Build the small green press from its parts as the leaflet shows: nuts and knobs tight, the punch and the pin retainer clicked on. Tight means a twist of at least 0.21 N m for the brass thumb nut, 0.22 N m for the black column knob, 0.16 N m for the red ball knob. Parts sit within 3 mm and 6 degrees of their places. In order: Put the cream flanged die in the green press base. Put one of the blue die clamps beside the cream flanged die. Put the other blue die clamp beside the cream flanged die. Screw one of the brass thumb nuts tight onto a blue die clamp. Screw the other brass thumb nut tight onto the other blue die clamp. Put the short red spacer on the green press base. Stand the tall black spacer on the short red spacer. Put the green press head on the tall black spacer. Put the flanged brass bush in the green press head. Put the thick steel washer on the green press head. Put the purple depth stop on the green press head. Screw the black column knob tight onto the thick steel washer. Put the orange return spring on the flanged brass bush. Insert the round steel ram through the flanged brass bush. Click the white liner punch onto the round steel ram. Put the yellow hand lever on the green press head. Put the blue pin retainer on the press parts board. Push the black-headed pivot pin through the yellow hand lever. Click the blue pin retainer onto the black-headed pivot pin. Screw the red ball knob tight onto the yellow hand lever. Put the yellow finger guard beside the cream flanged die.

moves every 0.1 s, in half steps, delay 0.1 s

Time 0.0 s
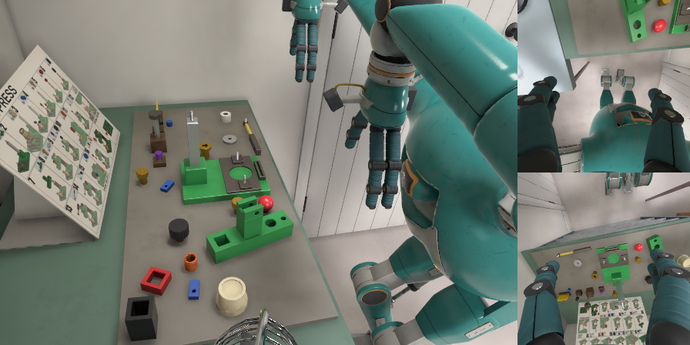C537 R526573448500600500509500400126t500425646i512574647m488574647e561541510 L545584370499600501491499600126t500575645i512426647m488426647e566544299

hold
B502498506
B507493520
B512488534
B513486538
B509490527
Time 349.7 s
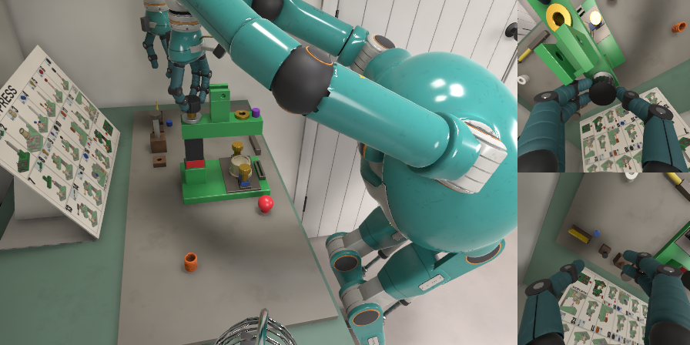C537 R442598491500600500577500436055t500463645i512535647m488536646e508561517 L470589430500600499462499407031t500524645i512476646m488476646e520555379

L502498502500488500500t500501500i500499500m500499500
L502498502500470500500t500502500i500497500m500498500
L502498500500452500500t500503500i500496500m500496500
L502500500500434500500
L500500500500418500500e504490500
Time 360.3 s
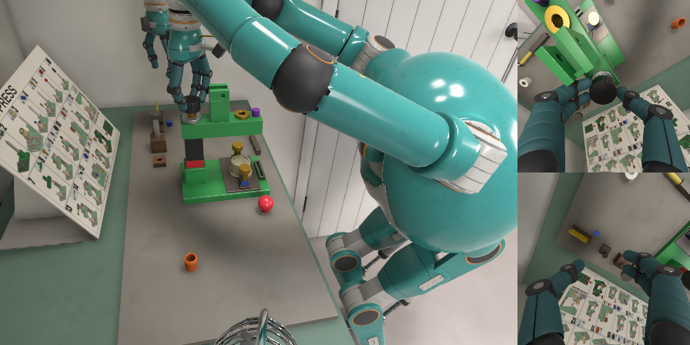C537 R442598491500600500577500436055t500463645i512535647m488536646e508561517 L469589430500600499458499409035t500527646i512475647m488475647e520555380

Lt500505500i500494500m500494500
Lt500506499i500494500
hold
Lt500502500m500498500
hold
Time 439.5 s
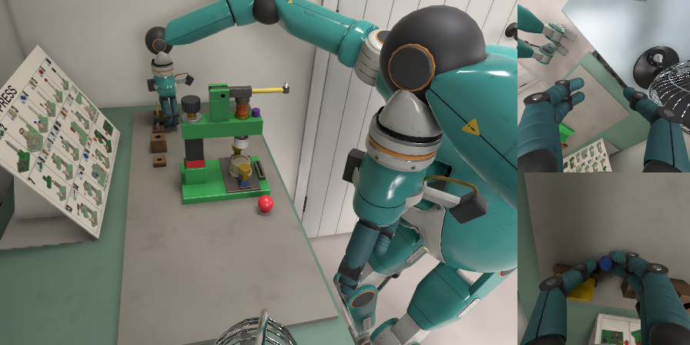C537 R439642498501600499545499411019t500482645i512518646m488518646e509560508 L534582322500600499447500415056t500537645i512464646m488464647e588557281

Rt500497502i500498501m500498501
Rt500503499i500497499m500497499
Rt500514493i500489495m500489495
Rt500524488i500482492m500482492
Rt500523488i500482492m500482492
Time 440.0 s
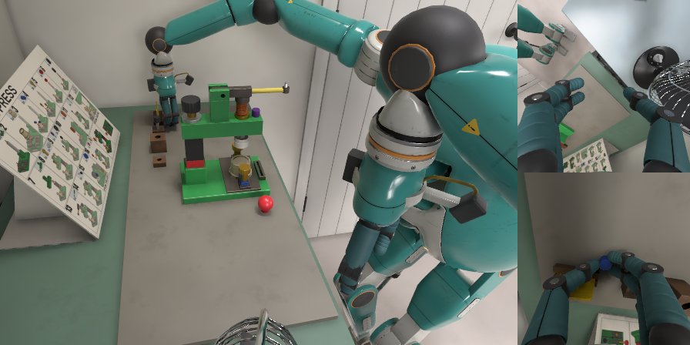C537 R439642498501600499545499411009t500487644i512513646m488513646e509560508 L534582322500600499447500415056t500537645i512464646m488464647e588557281

R500490500t500520490
R500472500i500482492m500485493e504484500
R500446498t500518491m500486494e508474502
R500418498i500483493
R500398500502500500500t500517491m500487494
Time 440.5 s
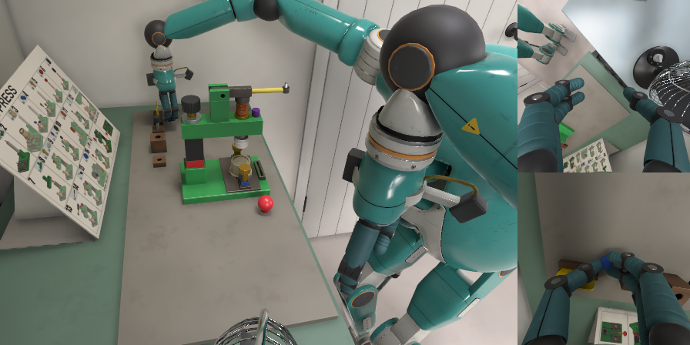C537 R439636498501600499545499411005t500489644i512513645m488511645e510557508 L534582322500600499447500415056t500537645i512464646m488464647e588557281

R500386498t500517492
R501382490
R507384478t500516492i500484493m500487495e505462490
R514392457m500488495e505460486
R520406435t500516492i500485494e505464486
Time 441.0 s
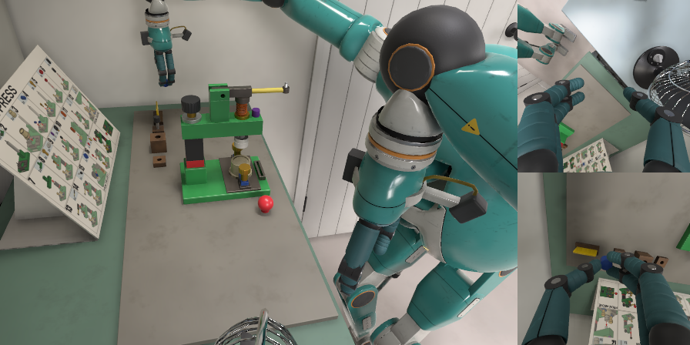C537 R440606496500600500545500411006t500489644i512512646m488511645e514548509 L534582322500600499447500415056t500537645i512464646m488464647e588557281

R527428414e503472486
R533448400t500515493e501474484
R536466392e497478480
R538476388e495478476
R540480386i500486494m500489496
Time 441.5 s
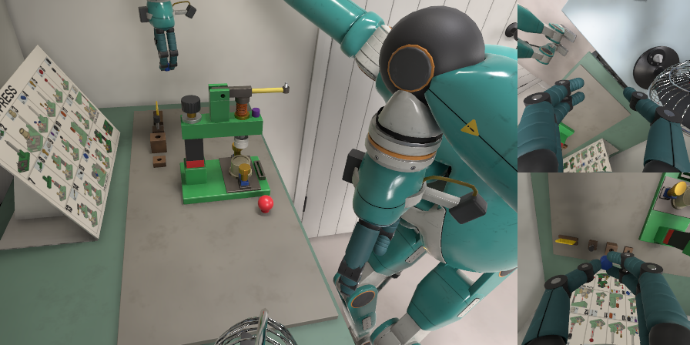C537 R448588473500600500545500411006t500489644i512512646m488511645e514540505 L534582322500600499447500415056t500537645i512464646m488464647e588557281

R538482386
R538482386498498500500t500514493
R538482386e487474451
R538482388t500514494m500490496e487472443
R538480386e487474437
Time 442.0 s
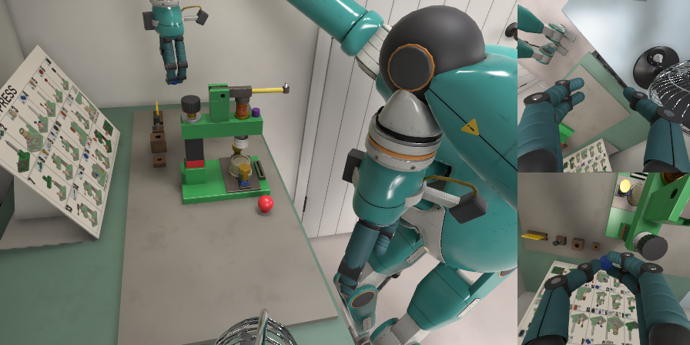C537 R459583443500600500546500411006t500489644i512512646m488511646e511535494 L534582322500600499447500415056t500537645i512464646m488464647e588557281

R538482386e486478431
R538480386t500513494i500487495e490478426
R538482388i500488495m500491496e494480422
R538484388t500512494e498480418
R536506392498500502500
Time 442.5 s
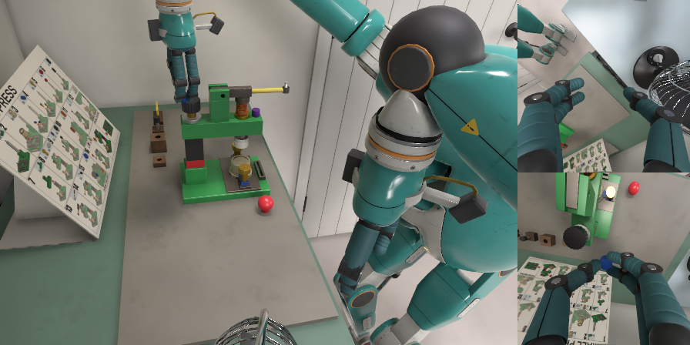C537 R469578412501600500546500411006t500488644i512512646m488511646e508528475 L534582322500600499447499415056t500537645i512464646m488464647e588557281

R533536402m500492496
R524574431
R512602463e481530477
R503618488t500513494i500487494m500491496e480534495
R500620498e478540499
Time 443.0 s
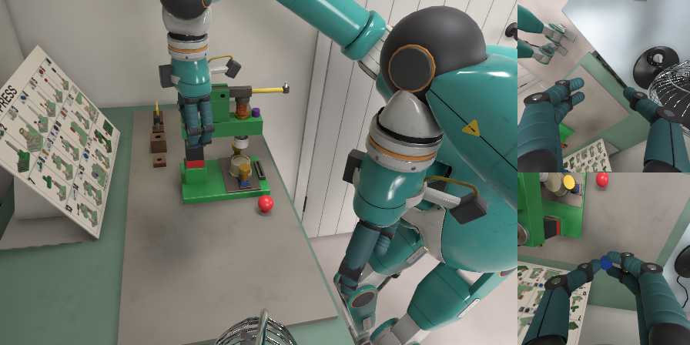C537 R477591391500600500546500411006t500488644i512512646m488511645e505531460 L534582321500600499447500415056t500537645i512464646m488464647e588557281

R500620500t500515493i500486494m500489496e478544499
R500622502e478548495
R500616502e480548493
R500608502e481548491
R500588500e485540487
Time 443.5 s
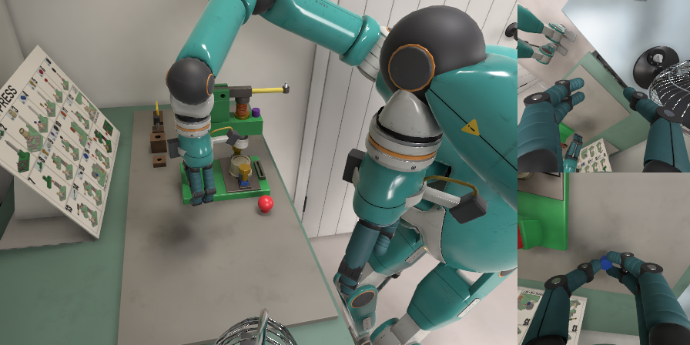C537 R477623391500600500545500411006t500488644i512512646m488511646e500543458 L534582322500600499447500415056t500537645i512464646m488464647e588557281

R500566500t500514494m500490496e489532489
R500542500e493520490
R502530502
R500510500
Rt500513494i500487495m500491496
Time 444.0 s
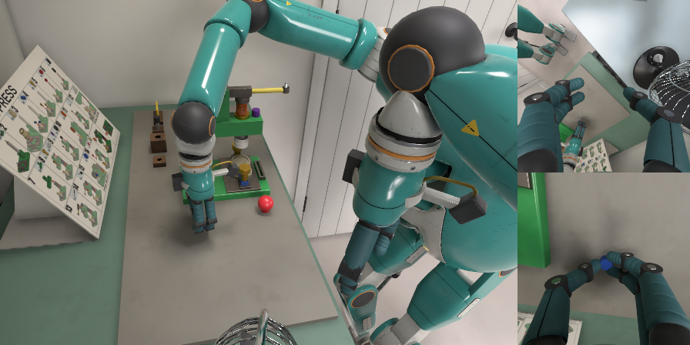C537 R477639391500600500545500411006t500488644i512512646m488511646e497550456 L534582322500600499447500415056t500537645i512464646m488464647e588557281

R500502500
hold
hold
hold
R498500500498500496500t500512495i500488495m500492497
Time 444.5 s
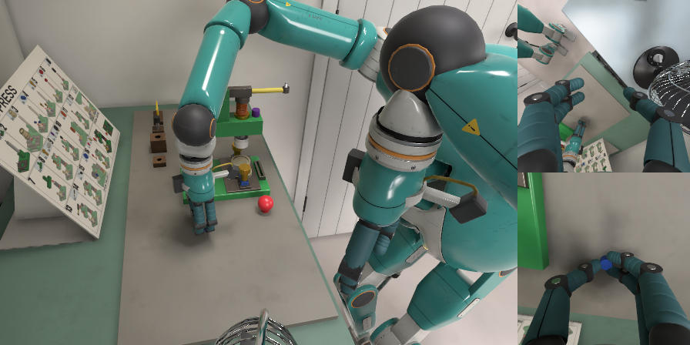C537 R477640391500600500545500411006t500488644i512512646m488511646e497551456 L534582322500600499447500415056t500537645i512464646m488464647e588557281

R494500502491500488500
R494502504491500486500
R496504502494500492500
R500506500
hold
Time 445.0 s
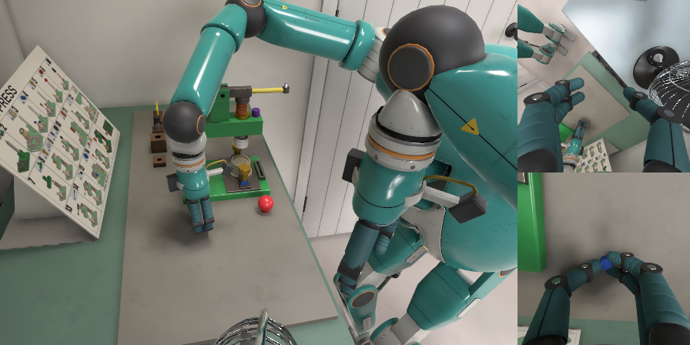C537 R476641391507600494545492411006t500488645i512512646m488511646e496554459 L534582322500600499447500415056t500537645i512464646m488464647e588557281

R500504500
R500504500
R500504500
R500504500
hold
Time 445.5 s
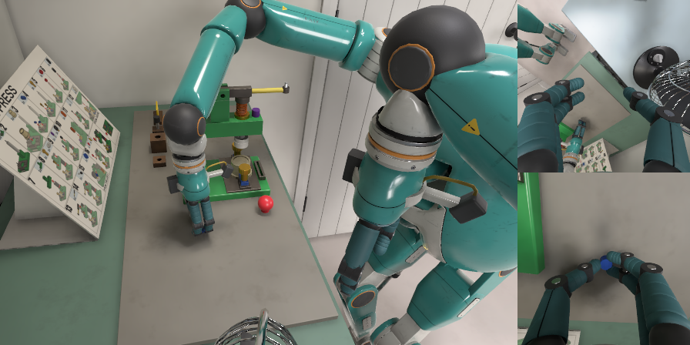C537 R476642391507600494545492411006t500488645i512512646m488511646e496554459 L534582322500600499447500415056t500537645i512464646m488464647e588557281

Rt500511495i500489495m500493497
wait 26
Rt500512495i500488495m500492497
hold
hold
hold
hold
hold
hold
hold
hold
hold
hold
hold
hold
hold
Rt500510496i500490496m500494498
Rt500504498i500496498m500497499
Rt500499500i500501500m500501500
Rt500498500i500502500m500502500
